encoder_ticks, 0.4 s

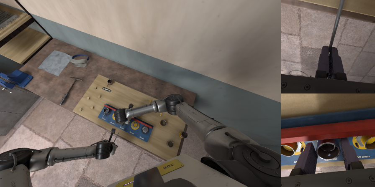R joints 41 8 -89 92 42 -86 125, 328 68 65, -1 0 -100, -64 -77 1, 49. L joints 53 46 -125 129 26 -68 62, 187 204 62, 0 0 -100, -69 -72 0, 4. Torso joints 557. Base. Head -19 69. Camera 213 -18 830, 34 -12 -93, -33 -95 0
2513,2136,1034,3100,2522,1064,3474,49,2655,2573,621,3512,2342,1277,2753,4,557,0,0,2048,1832,2831

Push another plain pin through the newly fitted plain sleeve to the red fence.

2471,2181,1137,3084,2689,1155,3380,49,2671,2523,654,3478,2403,1269,2743,0,557,0,0,2048,1832,2831
